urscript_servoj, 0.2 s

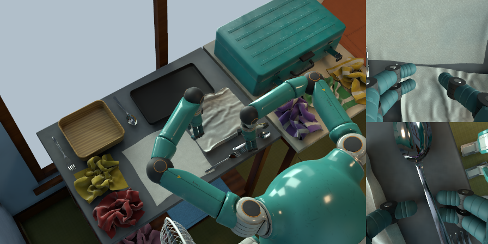R joints 109 45 -75 113 87 -95 -70, 418 -56 783, -2 -14 -99, -96 29 -3, 21, tips 0 -20 129, 12 19 130, -12 19 131. L joints 114 61 -67 95 -83 97 60, 538 152 885, -2 0 -100, 100 -1 -2, 29, tips 0 24 146, 12 -22 146, -12 -22 147. Torso joints 350. Base. Camera -211 707 2466, 43 -29 -85, -53 -85 2
servoj([1.9066, 0.7818, -1.3155, 1.9775, 1.5201, -1.6654, -1.2245]) # right
rq_move(212) # right
set_thumb([0.000, -0.020, 0.129]) # right
set_index([0.012, 0.019, 0.130]) # right
set_middle([-0.012, 0.019, 0.131]) # right
servoj([1.9850, 1.0634, -1.1768, 1.6642, -1.4430, 1.6943, 1.0498]) # left
rq_move(197) # left
set_thumb([0.000, 0.024, 0.146]) # left
set_index([0.012, -0.022, 0.146]) # left
set_middle([-0.012, -0.022, 0.147]) # left
set_torso([0.350])
set_base([0.000, 0.000, 0.0000])

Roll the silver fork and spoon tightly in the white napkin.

servoj([1.9155, 0.7859, -1.3278, 2.0359, 1.4574, -1.6619, -1.1816]) # right
set_middle([-0.012, 0.019, 0.130]) # right
rq_move(198) # left
set_middle([-0.012, -0.023, 0.147]) # left
